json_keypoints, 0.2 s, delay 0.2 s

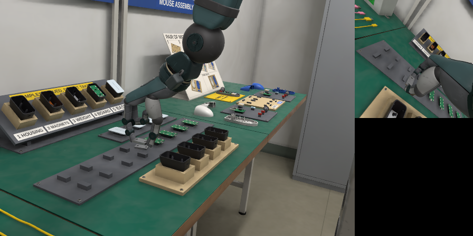R 74 -530 75, -1 0 -100, 1 -100 0, 16, tips 15 24 124, 15 67 126, 7 44 66. Base. Camera 617 -168 310, -85 -44 -28, -48 87 8
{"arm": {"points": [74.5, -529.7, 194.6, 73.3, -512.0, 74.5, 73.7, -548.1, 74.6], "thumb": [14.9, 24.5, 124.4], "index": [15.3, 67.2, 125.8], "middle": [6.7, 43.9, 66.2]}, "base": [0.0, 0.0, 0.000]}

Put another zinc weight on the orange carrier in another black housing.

{"arm": {"points": [73.5, -457.9, 199.6, 72.4, -447.1, 79.6, 72.6, -468.3, 79.6], "thumb": [15.2, 31.3, 123.2], "index": [16.1, 60.3, 124.4], "middle": [6.7, 44.9, 64.2]}, "base": [0.1, 0.0, 0.000]}
